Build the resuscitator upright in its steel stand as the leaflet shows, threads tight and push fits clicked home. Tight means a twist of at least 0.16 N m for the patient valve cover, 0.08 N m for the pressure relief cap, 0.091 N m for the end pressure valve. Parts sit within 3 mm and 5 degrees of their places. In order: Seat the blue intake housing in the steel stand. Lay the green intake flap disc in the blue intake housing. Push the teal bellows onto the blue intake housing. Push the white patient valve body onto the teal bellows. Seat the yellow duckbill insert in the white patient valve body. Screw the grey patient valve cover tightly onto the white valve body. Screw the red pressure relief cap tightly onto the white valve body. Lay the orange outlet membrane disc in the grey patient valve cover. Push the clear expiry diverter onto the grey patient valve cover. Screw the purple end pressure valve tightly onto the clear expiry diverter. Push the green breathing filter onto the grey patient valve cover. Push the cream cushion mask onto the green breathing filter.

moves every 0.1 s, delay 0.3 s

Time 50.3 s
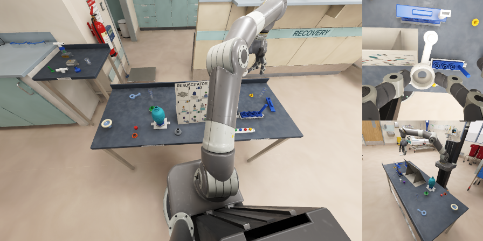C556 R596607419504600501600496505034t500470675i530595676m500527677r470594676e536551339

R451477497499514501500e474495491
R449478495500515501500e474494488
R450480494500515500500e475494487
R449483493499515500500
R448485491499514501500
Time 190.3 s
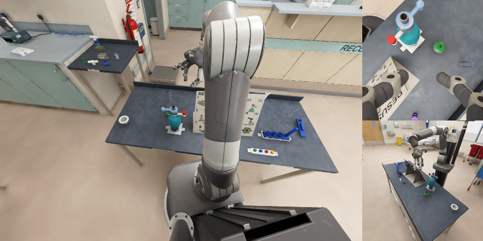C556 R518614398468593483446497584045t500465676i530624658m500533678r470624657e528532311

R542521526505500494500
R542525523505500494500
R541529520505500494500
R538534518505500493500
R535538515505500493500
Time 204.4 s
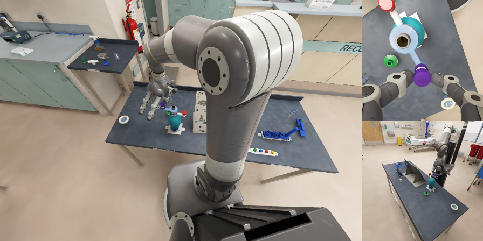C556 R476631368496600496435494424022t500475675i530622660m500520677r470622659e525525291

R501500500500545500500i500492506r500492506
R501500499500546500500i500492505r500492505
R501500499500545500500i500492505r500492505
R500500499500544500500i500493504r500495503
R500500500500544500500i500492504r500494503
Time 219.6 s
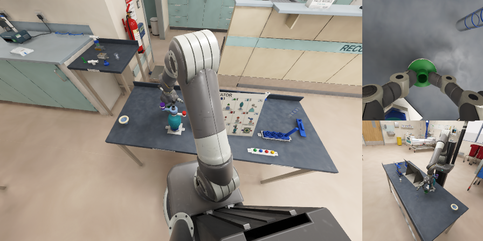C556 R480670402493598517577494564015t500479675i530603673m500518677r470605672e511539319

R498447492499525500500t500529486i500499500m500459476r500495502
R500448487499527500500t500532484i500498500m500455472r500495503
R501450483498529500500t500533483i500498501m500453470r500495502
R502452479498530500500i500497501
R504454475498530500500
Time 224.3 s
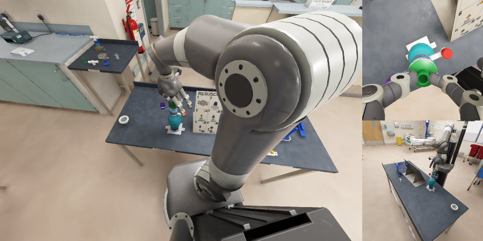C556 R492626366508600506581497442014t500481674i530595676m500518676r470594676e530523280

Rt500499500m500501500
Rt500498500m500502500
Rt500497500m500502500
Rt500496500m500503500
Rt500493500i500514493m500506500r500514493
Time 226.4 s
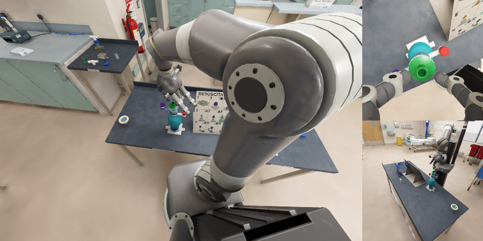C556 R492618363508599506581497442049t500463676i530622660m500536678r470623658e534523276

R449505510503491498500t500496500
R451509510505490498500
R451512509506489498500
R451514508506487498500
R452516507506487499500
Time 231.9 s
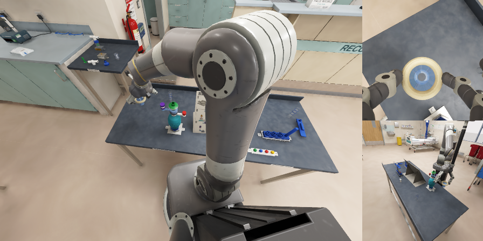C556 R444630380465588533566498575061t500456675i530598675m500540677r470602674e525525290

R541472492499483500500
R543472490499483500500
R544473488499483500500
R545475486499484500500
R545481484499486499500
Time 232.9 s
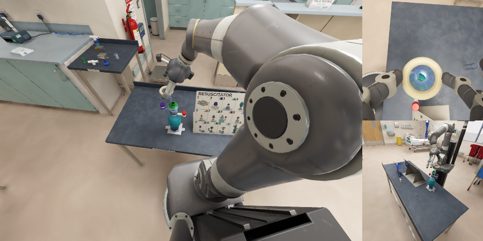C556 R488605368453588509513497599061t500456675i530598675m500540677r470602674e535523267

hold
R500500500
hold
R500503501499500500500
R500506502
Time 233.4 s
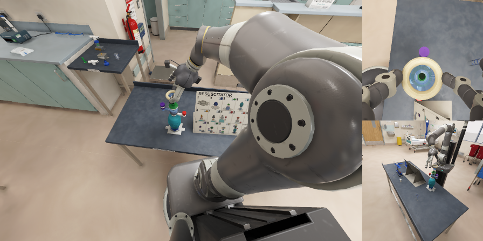C556 R494609365453588507510498599061t500456675i530598675m500540677r470602674e536523266

R500509502
R500510500
R500509500
R500509500
R500509500
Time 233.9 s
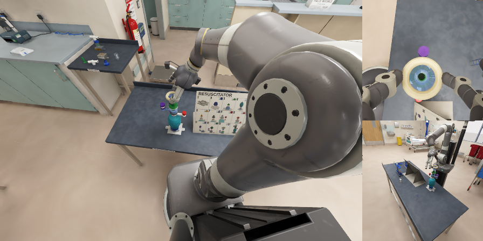C556 R493612366453588506510499599061t500456675i530598675m500540677r470602674e536523268

R500509500
R501506500
hold
R500502500
hold
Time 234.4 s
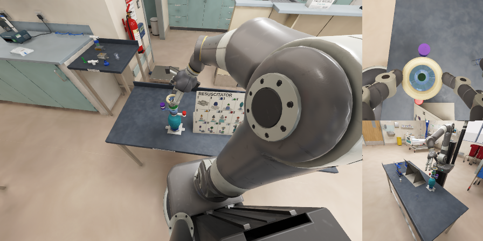C556 R493617366453588506510499599061t500456675i530598675m500540677r470602674e536523269

hold
R500506500
R500510500
R500514500
R500517500
hold
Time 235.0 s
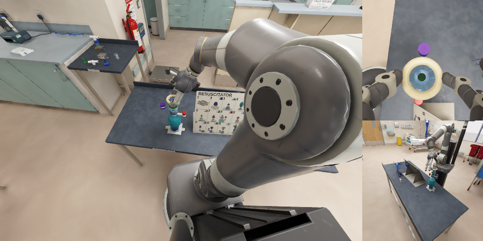C556 R493618366452588506510498599061t500456675i530598675m500541677r470602674e536523270

hold
R499517500
hold
R499516500
R499512500
R499508500
R499503500
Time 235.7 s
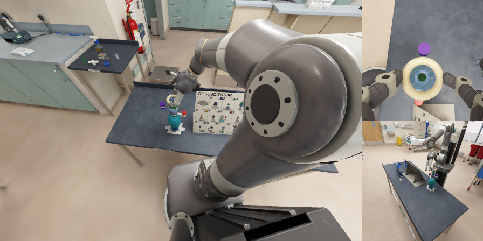C556 R493618366452587507510498599061t500457675i530598675m500541677r470602674e535523271

R499500500
R499498500
R500497500
R500496500
R500496500
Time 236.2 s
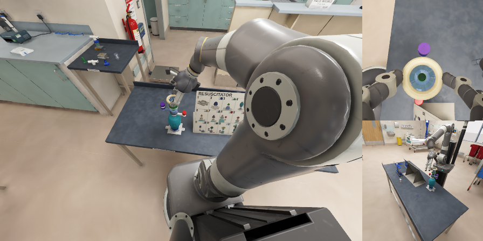C556 R494618366453588506510499599061t500457675i530598675m500541677r470602674e536523269

hold
hold
R501500500500498500500
R501502500500497500500
R500502500
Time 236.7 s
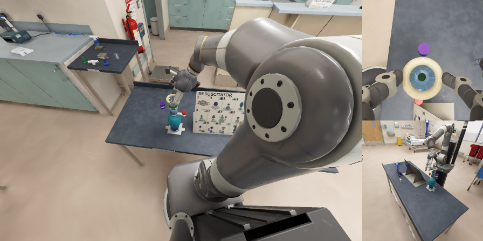C556 R493617366453588506510499599061t500457675i530598675m500541677r470602674e536523269

R500501500
hold
Rt500529492i500499500m500456485
R500501500t500510498m500484497
Rt500499500i500501500m500501500
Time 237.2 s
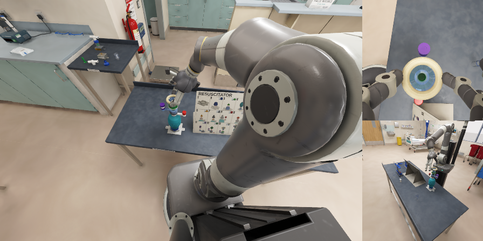C556 R493618366453588505507498600061t500457675i530598675m500541677r470602674e536523270

Rt500498500i500501500m500502500
Rt500497500m500502500
Rt500496500m500503500
Rt500492500i500512492m500508500r500511493
R500500500t500491500i500519488r500517488
Rt500495500i500520487m500505500r500517488
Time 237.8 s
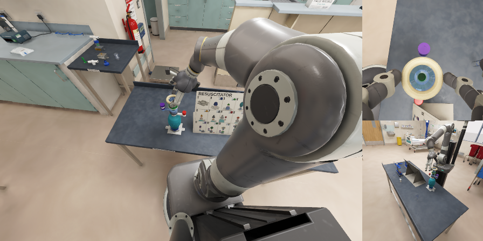C556 R493618366453588505508499600068t500453675i530599675m500544678r470602674e536523270

Ri500514490m500501500r500512490
Rt500500501i500508493r500508494
hold
Ri500503497r500503498
Rt500501500i500505496r500501499
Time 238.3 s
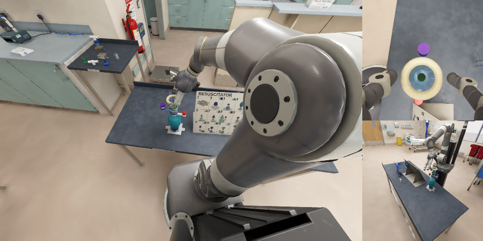C556 R493618366453588505508499600082t500446675i530621660m500551678r470622660e536523270

hold
R500499500i500503497r500501499
R501492500r500503497
R503483500
R511476499
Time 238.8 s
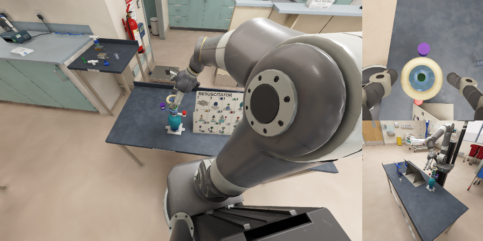C556 R493618366453588505508499600081t500447676i530625657m500551678r470622659e536523270

R520474499
R528475498
R531479497
R526485496499499500500
R518489498
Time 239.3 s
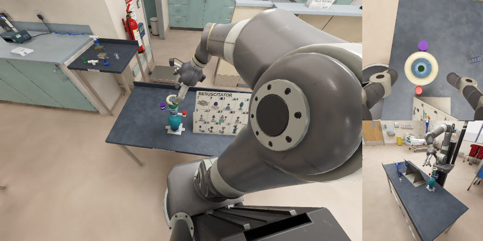C556 R502605365453588505508498600081t500447676i530625657m500551678r470622659e536523265

R509494499
hold
hold
hold
hold
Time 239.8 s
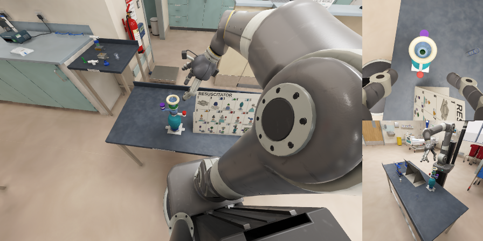C556 R510600364453588504507499600081t500447676i530625657m500551678r470622659e537523264

hold
hold
hold
hold
hold
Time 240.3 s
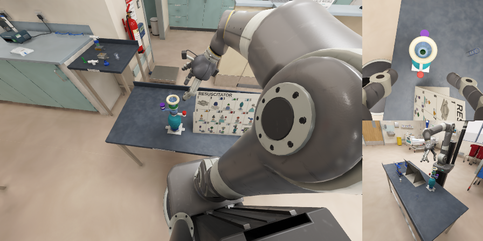C556 R510600364453588504507499600081t500447676i530625657m500551678r470622659e537523264

hold
hold
hold
hold
hold
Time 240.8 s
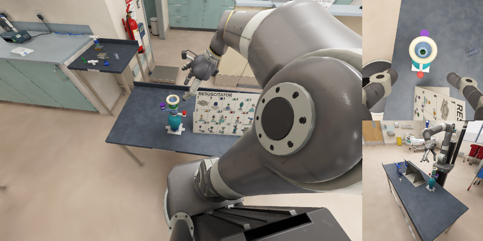C556 R510600364453588504507499600081t500447676i530625657m500551678r470622659e537523264

done
